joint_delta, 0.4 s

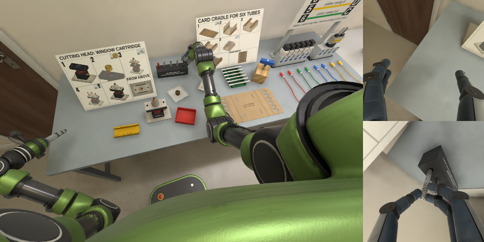R joints 9 26 83 -2 -39 -140, 796 -283 125, 61 29 -73, -71 62 -35, 7, tips 0 -12 144, 12 16 146, -12 8 144. L joints 47 3 120 55 -101 72, 493 471 122, 60 21 -77, 35 -94 1, 126, tips 0 75 145, 12 -74 147, -12 -74 147. Torso joints 619. Base. Camera 94 -20 755, 43 -15 -89, -32 -95 0

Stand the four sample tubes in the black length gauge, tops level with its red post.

R498497502479502539493t500511495i500500500m500486493 B500500500
